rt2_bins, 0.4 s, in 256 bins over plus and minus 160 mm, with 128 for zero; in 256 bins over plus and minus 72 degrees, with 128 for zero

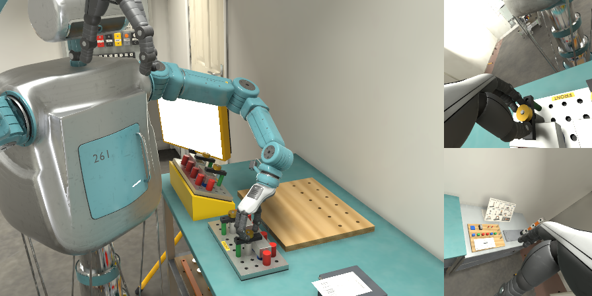R 452 -280 661, 0 0 -100, 100 0 0, 96, tips 15 -12 123, 21 106 124, 4 106 125. L 367 233 92, 0 1 -100, 14 99 1, 30, tips 14 -24 124, 24 -70 126, 5 -68 125. Base. Camera 896 -704 767, -51 78 -37, 84 54 -2

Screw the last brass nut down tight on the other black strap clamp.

0 128 128 128 128 128 128 0 128 128 128 128 128 128 128 128 128 128 128 128 128 128 185 175 128 128 128 128 128 128 128 127 129 128 128 128
